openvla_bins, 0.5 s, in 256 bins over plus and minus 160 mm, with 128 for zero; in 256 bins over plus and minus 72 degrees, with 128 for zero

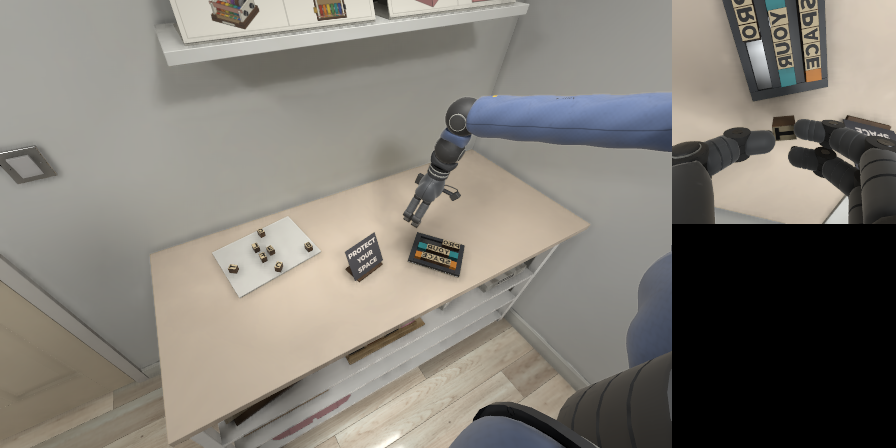R 263 -21 1001, -16 68 71, -60 51 -62, 15, tips 0 -21 159, 15 19 161, -15 16 159. Camera 812, 0 -71 -70

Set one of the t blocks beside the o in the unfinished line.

189 160 145 126 123 122 1 128 128 128 128 128 128 128 128 128
